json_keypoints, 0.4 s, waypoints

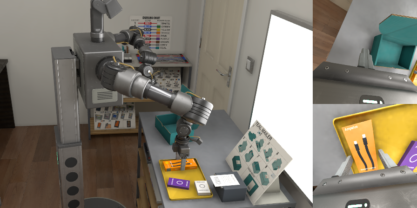R 400 -297 826, 0 0 -100, -13 -99 0, 77. L 471 215 946, 43 -14 -89, 4 -98 17, 0. Base. Camera -245 -1581 1821, 33 84 -43, 94 -34 5
{"right": {"points": [400.4, -296.9, 946.1, 406.3, -248.7, 826.0, 393.6, -345.1, 826.1]}, "left": {"points": [419.7, 232.2, 1052.8, 471.4, 205.6, 947.4, 470.6, 225.2, 943.9]}, "base": [0.0, 0.0, 0.000]}

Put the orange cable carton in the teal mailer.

{"right": {"points": [400.0, -296.5, 944.4, 406.1, -251.2, 824.5, 394.1, -341.6, 824.4]}, "left": {"points": [419.5, 232.5, 1052.5, 471.3, 205.8, 947.1, 470.5, 225.5, 943.6]}, "base": [0.0, 0.0, 0.001]}
